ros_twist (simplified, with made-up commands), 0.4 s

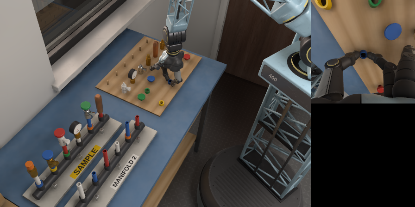R 282 -496 33, 0 -1 -100, 1 -100 1, 19, tips 0 -22 176, 30 115 165, 0 21 177, -30 118 163. Base. Camera 1024 362 1154, -40 -52 -75, -81 59 2

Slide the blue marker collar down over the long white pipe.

twist: {linear: {x: 0.000, y: 0.001, z: 0.042}, angular: {x: 0.00, y: 0.00, z: 0.00}}
gripper: {position: 0.004}
thumb: {thumb_x: 0.000, thumb_y: 0.000, thumb_z: 0.000}
index: {index_x: 0.000, index_y: -0.012, index_z: 0.007}
middle: {middle_x: 0.000, middle_y: 0.000, middle_z: 0.000}
ring: {ring_x: 0.000, ring_y: -0.023, ring_z: 0.015}
cmd_vel: {linear: {x: 0.000, y: 0.000}, angular: {z: 0.000}}
